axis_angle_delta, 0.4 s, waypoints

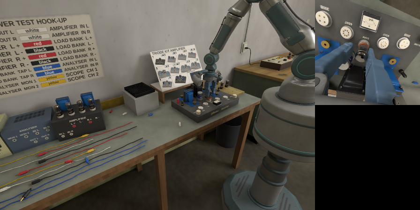R 487 38 96, 1 0 -100, 26 97 0, 37. Base. Camera 31 987 589, 62 -61 -49, -73 -69 -7

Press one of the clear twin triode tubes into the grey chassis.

position: 0.1 -0.3 4.2; rotation: 0.96 0.23 0.18 0.1
base: 0.0 0.0 0.0
